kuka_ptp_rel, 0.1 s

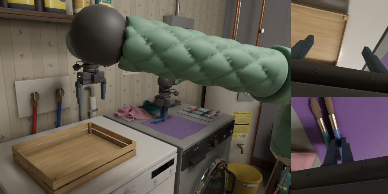R joints 94 27 -107 104 -91 74 -12, 725 7 24, 0 0 -100, -100 2 0, 11. L joints 111 56 -113 95 101 -83 36, 819 414 187, 0 0 -100, 0 -100 0, 110. Torso joints 653. Base. Camera 36 944 449, 64 -72 -26, -74 -67 4

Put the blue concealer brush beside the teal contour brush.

R: PTP_REL {A1 -0.09, A2 0.02, A3 -0.05, A4 -0.02, A5 -0.10, A6 -0.07, A7 -0.02}
R: GRIP(8.2)
